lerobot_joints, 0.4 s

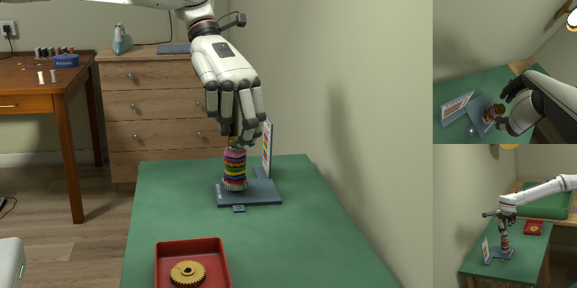R joints -24 19 80 -70 106 69, 634 104 144, 0 0 -100, 27 -96 0, 50, tips 21 31 177, 34 102 178, 9 102 178, -14 56 90, -31 57 80. Torso joints 321. Base. Camera 393 -658 454, 24 89 -39, 97 -26 -1
{"j1.pos": -23.7, "j2.pos": 18.9, "j3.pos": 80.5, "j4.pos": -70.2, "j5.pos": 105.6, "j6.pos": 68.8, "grip.pos": 37, "thumb_x.pos": 20.9, "thumb_y.pos": 31.1, "thumb_z.pos": 176.7, "index_x.pos": 34.2, "index_y.pos": 102.2, "index_z.pos": 178.2, "middle_x.pos": 8.7, "middle_y.pos": 102.3, "middle_z.pos": 178.2, "ring_x.pos": -14.0, "ring_y.pos": 56.3, "ring_z.pos": 89.6, "little_x.pos": -31.1, "little_y.pos": 56.7, "little_z.pos": 80.2, "t1.pos": 320.9, "forward.pos": 0.0, "left.pos": 0.0, "turn_left.pos": 0.0}

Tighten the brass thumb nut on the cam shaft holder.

{"j1.pos": -24.1, "j2.pos": 13.1, "j3.pos": 79.0, "j4.pos": -72.0, "j5.pos": 108.5, "j6.pos": 58.0, "grip.pos": 58, "thumb_x.pos": 20.9, "thumb_y.pos": 16.1, "thumb_z.pos": 176.7, "index_x.pos": 33.2, "index_y.pos": 117.2, "index_z.pos": 178.2, "middle_x.pos": 8.7, "middle_y.pos": 117.3, "middle_z.pos": 178.2, "ring_x.pos": -14.0, "ring_y.pos": 57.0, "ring_z.pos": 94.1, "little_x.pos": -30.6, "little_y.pos": 56.7, "little_z.pos": 83.4, "t1.pos": 320.9, "forward.pos": -0.3, "left.pos": -0.1, "turn_left.pos": 0.0}
